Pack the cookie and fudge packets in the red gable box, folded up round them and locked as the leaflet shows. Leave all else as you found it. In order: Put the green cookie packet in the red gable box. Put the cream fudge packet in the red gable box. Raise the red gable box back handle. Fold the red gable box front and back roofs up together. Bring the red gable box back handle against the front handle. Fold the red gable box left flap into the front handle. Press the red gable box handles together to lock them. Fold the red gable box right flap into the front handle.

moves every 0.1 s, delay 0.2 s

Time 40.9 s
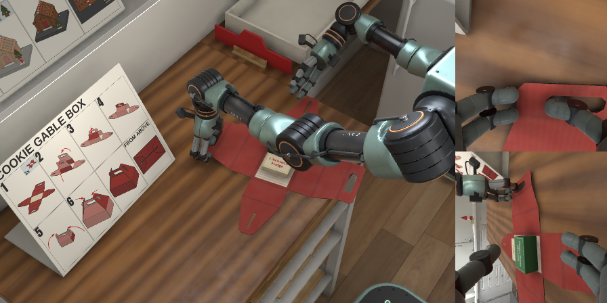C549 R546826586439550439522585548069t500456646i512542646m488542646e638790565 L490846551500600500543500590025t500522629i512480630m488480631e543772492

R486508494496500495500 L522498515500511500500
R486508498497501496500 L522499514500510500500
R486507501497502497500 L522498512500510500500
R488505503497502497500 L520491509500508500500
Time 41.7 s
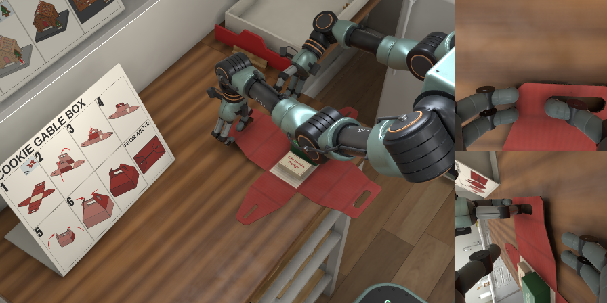C549 R535832584443550435532587538069t500456646i512542646m488542646e625782569 L506843562500600500566500575025t500522629i512480630m488480631e553774498

hold
hold
L501498499
L501498499500501500500
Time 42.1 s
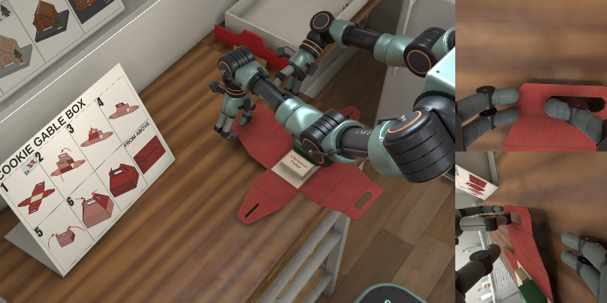C549 R534833585443550435533587537069t500456646i512542646m488542646e623780570 L507839561500600500566500575025t500522630i512480630m488480631e555775497

R501498498
R501498497
hold
Lt500484491i500514492m500513493
hold
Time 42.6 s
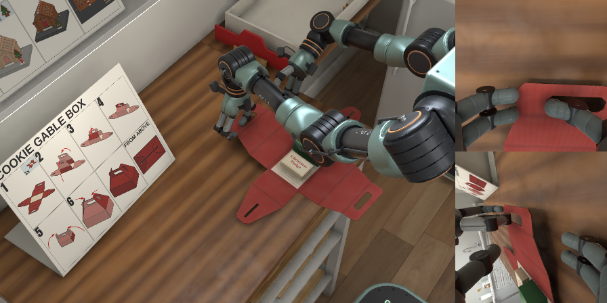C549 R534833585442550435533587537069t500456646i512542646m488542646e624780570 L507839561500600500567500575025t500522630i512480630m488480631e555775497

hold
R498499496
R494499491
R489499485
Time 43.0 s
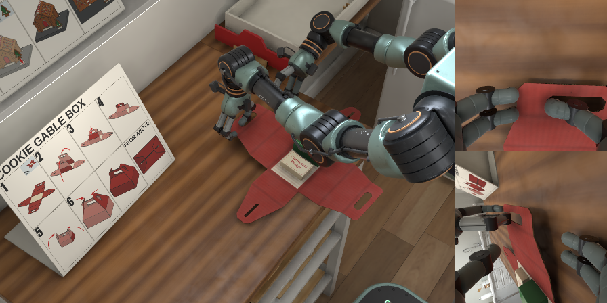C549 R534833584442550435533587537069t500456646i512542646m488542646e624780570 L507838561500600500567500575025t500522630i512480630m488480631e555775497

R486499481
R485499479
R485499480 Lt500488494i500511494m500510495
R488500484 Lt500496498i500504498m500504498
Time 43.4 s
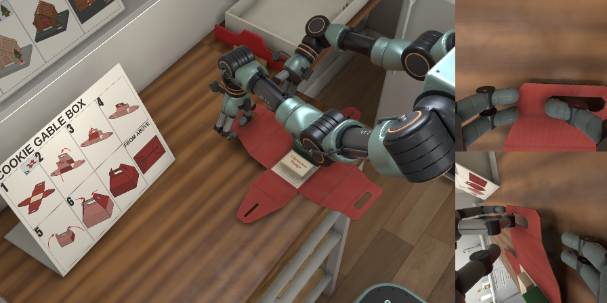C549 R530833580442550435533587537069t500456646i512542646m488542646e621780567 L507838561500600500567500575025t500522630i512480630m488480631e555775497

R492499488 Lt500501500i500499500m500499500
R497499494500500500500 Lt500502500i500498500m500497500
Lt500504500i500496500m500496500
Lt500508500i500491500m500491500
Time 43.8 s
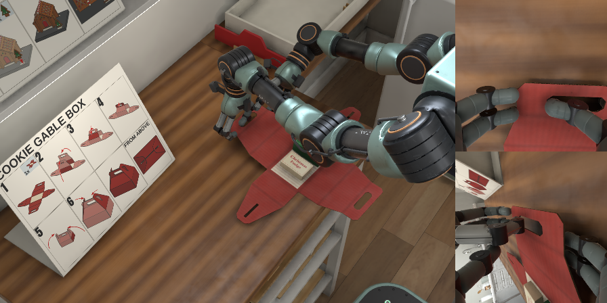C549 R524834573443550435533587537069t500456646i512542646m488542646e618780564 L507839561500600500567500575026t500523630i512480630m488480631e555775497

L501498498t500509501i500491500m500491500
L500491496501501500500
L500486493504502500500t500503500
L499487485509506501500t500501500
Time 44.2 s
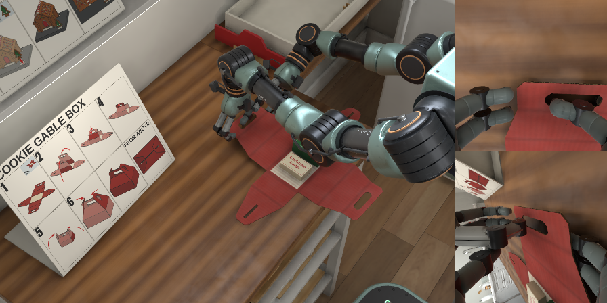C549 R524834573443550435533587537070t500456646i512542646m488543646e618779564 L507838561500600500567500574039t500529630i512473630m488473631e555775497

L497491476513510502500
L497494470515512503500t500500499
Rt500501499 L498496470516513503500t500500499
L496495472516512503500
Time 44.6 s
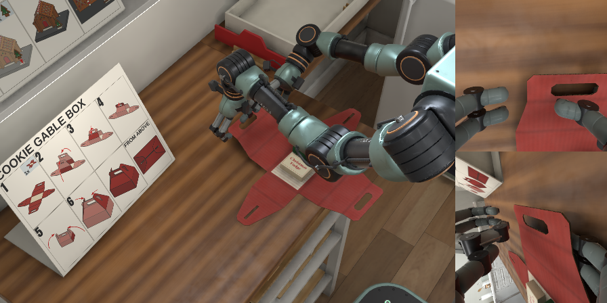C549 R524834572443550435533587538071t500455646i512542646m488543646e618780563 L505833557499599511572493569046t500532630i512470630m488469631e559783490

L495496473516512502500
L496496477514510502500
L498496483510507502500
L500497491505504501500
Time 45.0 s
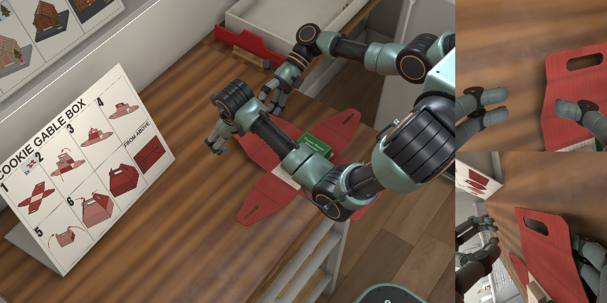C549 R524834573443550435533587537070t500456645i512542646m488543646e617779564 L504832545499594534583482553046t500532629i512469630m488469631e561794472

hold
hold
Rt500500501m500500501
hold
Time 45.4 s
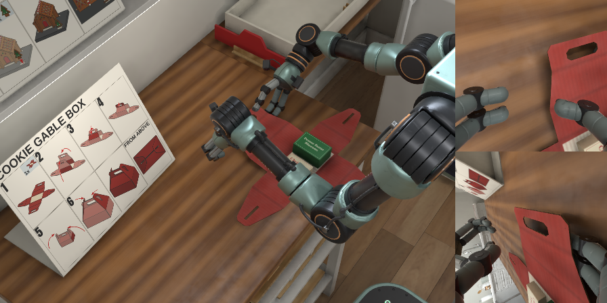C549 R524834573443550435533587537070t500456645i512542646m488543646e617779564 L503831541500590543587479545046t500532629i512469630m488469631e560796463

hold
Rm500499500 Lt500501502i500498502m500498501
Rm500498500 Lt500510510i500489510m500489509
Lt500524516i500473516m500473515
Lt500533515i500467515m500467515
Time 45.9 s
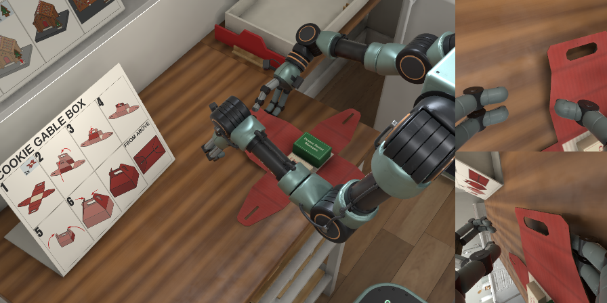C549 R524834573443550435533587537070t500456646i512542646m488544647e617779564 L503831541500591543587479545047t500533630i512468631m488469632e560796464

Rm500498499 Lt500530508i500472508m500472508
Lt500519501
Lt500511498i500490499m500490499
Lt500505499
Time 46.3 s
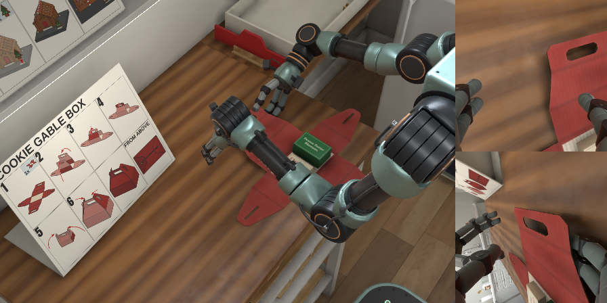C549 R524834573443550435533587537069t500456646i512542646m488543647e617779564 L503831541500591542587479545118t500568647i512433648m488433647e560796464

hold
Lt500496500i500504500m500504500
L502499498502501500500t500488500i500512500m500512500
L504498496505503501500m500512500
L507497493509506501500t500490499i500510499m500511499
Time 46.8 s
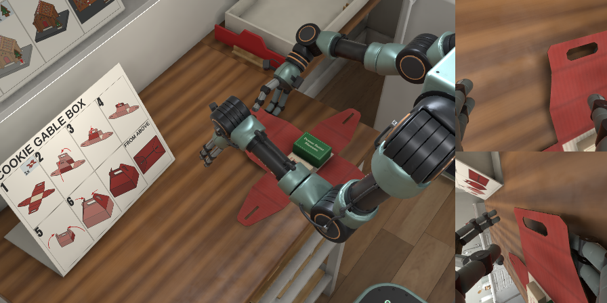C549 R524834573443550435533587537069t500456646i512542646m488542646e617779564 L503831541500591542587479545126t500574646i512427647m488427647e560796464

Rm500501500 L510495492512508502500t500493500i500510500m500511500
L512495490514510503500t500494500i500511500m500512500
L512495489516511503500t500495500i500512500m500512500
L512495488517512503500t500494500i500511500m500512500
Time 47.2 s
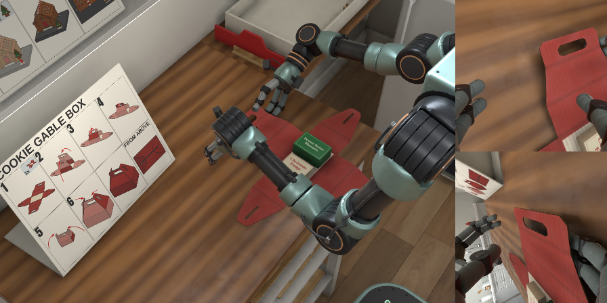C549 R524834573443550435533587537069t500456646i512542646m488542646e617779564 L505830539502585552590475536102t500560646i512441647m488442646e561798456

L512495489516512503500t500493500i500511500m500512500
L513496489516512503500t500492500i500512500m500512500
L514496489516511504500t500491500i500512500m500512500
Rm500499501 L514497488516511504500t500491500i500512500m500512500
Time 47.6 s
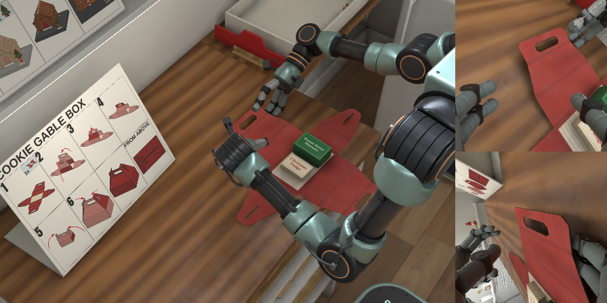C549 R524834573443550435533587537070t500456646i512542646m488544646e617779564 L510828535509571569596474514081t500554646i512454647m488456647e562799440

L514497488515511505500t500491500i500512500m500511500
L514497488515511506500t500491500i500505500m500505500
Rm500498500 L516497487516511506500t500489500i500506500m500504500
L516498487515511506500t500488500
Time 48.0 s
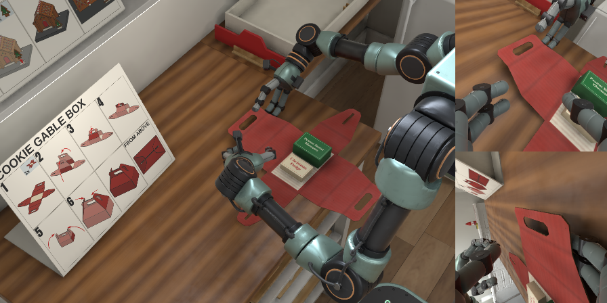C549 R524834573443550435533587537070t500456646i512542646m488544647e617779564 L516826531517555581598479493058t500543646i512468647m488470647e562797427

L517498487515511507500t500499500i500502500
L517499486515511509500t500492498i500508498m500508498
L519499485515510510500t500496500i500501500m500501500
L519499485514510510500t500491498i500505499m500504499
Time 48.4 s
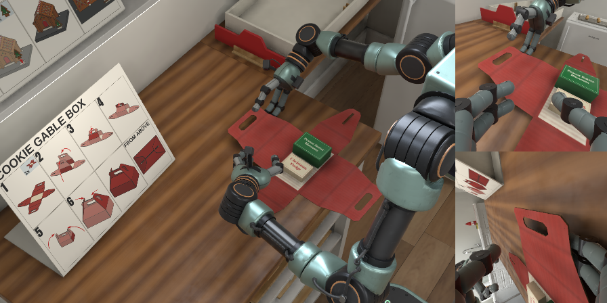C549 R524834573443550435533587537070t500456646i512542646m488543647e617779564 L522825525527539588596492475042t500532646i512473647m488473647e564795418

L520500485514509510500t500486497i500508498m500508498
L521501484514509512500t500499500i500498500m500498500
Rm500499499 L521501483513508513500m500496501
L521501483513507513500
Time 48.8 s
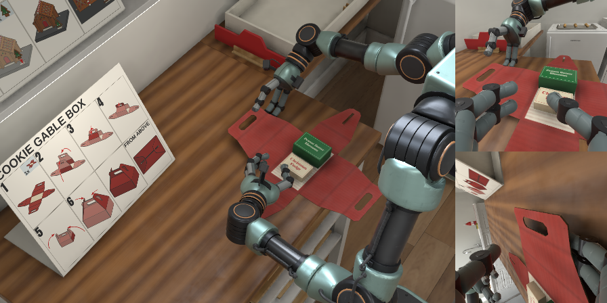C549 R524834573443550435533587537070t500456646i512542646m488543647e617779564 L530825519535524591592512462029t500524644i512478646m488478646e566794413

L522502482513507514500
L523503482512506515500
L523503482511505516500
L523503482511504516500
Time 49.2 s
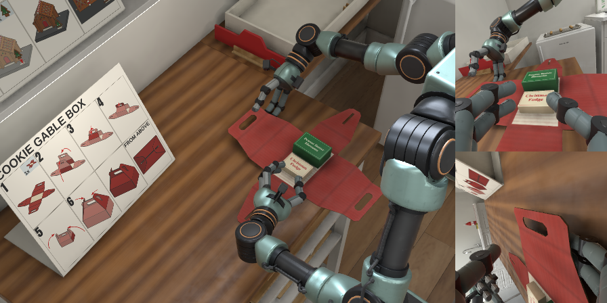C549 R524834573443550435533587537069t500456646i512542646m488543646e617779564 L538826512540514590583537457034t500526645i512475646m488475646e570792408

L523504482511503516500
L523505482511502516500
Rm500500501 L523505482511502516500
L524505481510503517500
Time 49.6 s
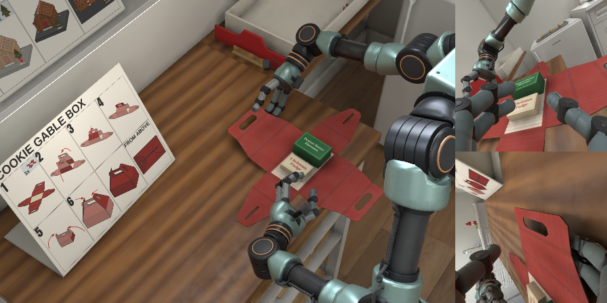C549 R524834572443550435533587537069t500456646i512542646m488543646e617779564 L548827504543509590569561461035t500527645i512475646m488474646e576789402

L524505481510503517500
L523505482510502517500
L523505482511502516500
L523507483511502516500
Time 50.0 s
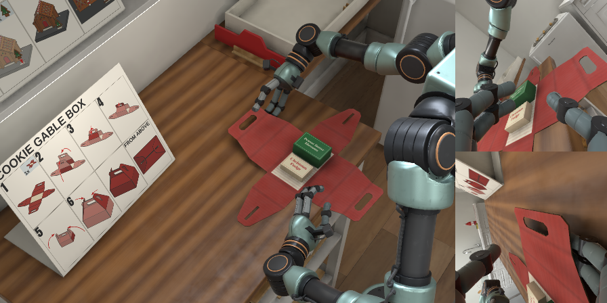C549 R524834573443550435533587537070t500456646i512542646m488544647e617779564 L557830496544506590550581470035t500527645i512475646m488474647e581786397

L522511485511502517500
Rm500498500 L519516489511502517500
L516519493510503517500
L512523498510503516500
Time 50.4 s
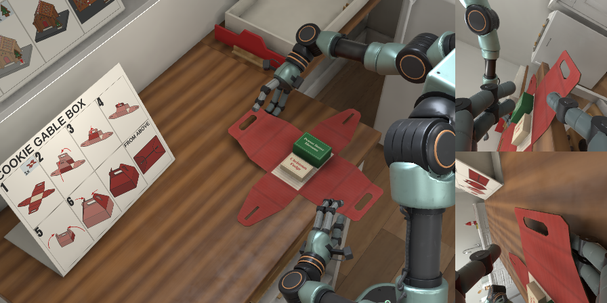C549 R524834573443550435533587537070t500456646i512542646m488544647e617779564 L566833489545502589529594483035t500527645i512475646m488474647e587784394

Rm500499499 L509526501509502515500
L506521503506501511500
L504514503504501507500
hold
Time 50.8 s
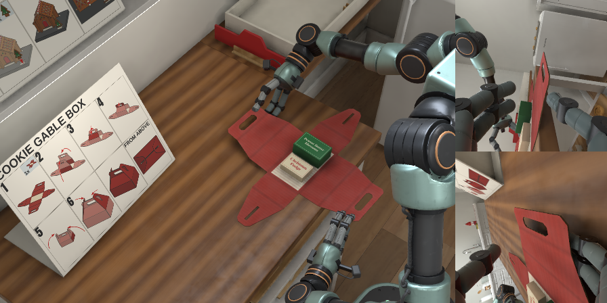C549 R524834573443550435533587537069t500456646i512542646m488543647e617779564 L571843488547500588507600497035t500527645i512475646m488474647e590789401

L501501500
hold
hold
L502500502t500496500i500504500m500505500
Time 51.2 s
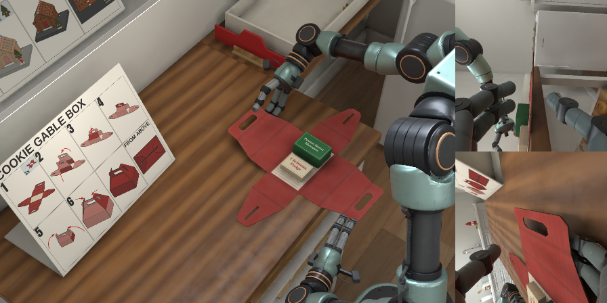C549 R524834573443550435533587537069t500456646i512542646m488543646e617779564 L572846489548499588501600500035t500527645i512475646m488474647e589791404

L504500506
Rm500499501 L507499511t500496500
L510499515499500501500t500496500i500504500m500505500
L511499517t500496500i500504500m500504500
